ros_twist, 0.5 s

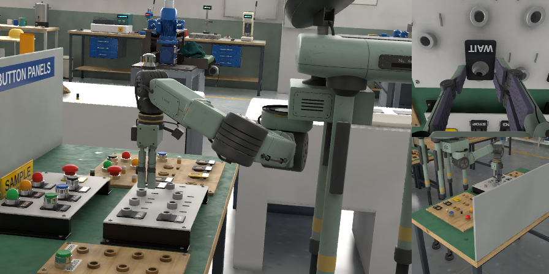R 567 74 84, 0 -1 -100, -1 100 -1, 43. Base. Camera 253 1642 532, 11 -97 -20, -99 -12 6

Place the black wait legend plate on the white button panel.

twist: {linear: {x: 0.039, y: 0.141, z: -0.013}, angular: {x: 0.00, y: -0.01, z: 0.00}}
gripper: {position: 0.034}
cmd_vel: {linear: {x: 0.000, y: 0.000}, angular: {z: 0.000}}
